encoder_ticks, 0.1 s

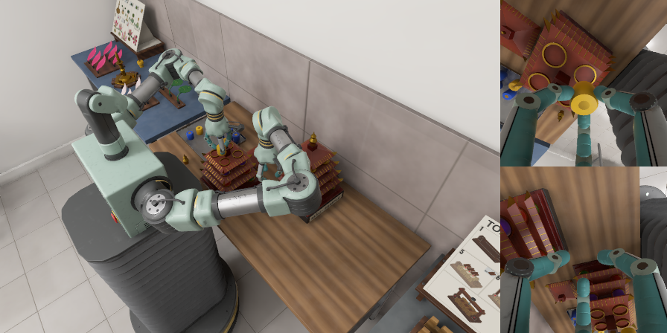R joints 108 45 -96 117 -112 109 81, 428 -200 248, 0 0 -100, -71 70 0, 41, tips 0 -29 146, 25 14 147, -25 14 147. L joints 104 18 -89 117 -111 109 -51, 378 22 252, 0 1 -100, -42 -91 -1, 30, tips 0 23 146, 20 -11 145, -20 -11 145. Torso joints 355. Base. Camera -65 -787 1118, 39 56 -73, 78 -63 -6
3272,2555,952,3381,778,3293,2973,41,0,-29,146,25,14,147,-25,14,147,3234,2254,1039,3378,790,3284,1471,30,0,23,146,20,-11,145,-20,-11,145,355,0,0,2048

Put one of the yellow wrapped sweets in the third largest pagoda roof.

3272,2555,952,3381,778,3294,2974,41,0,-28,146,25,14,147,-25,14,147,3199,2243,1019,3389,757,3254,1492,15,0,7,138,-1,1,133,1,1,133,355,0,0,2048
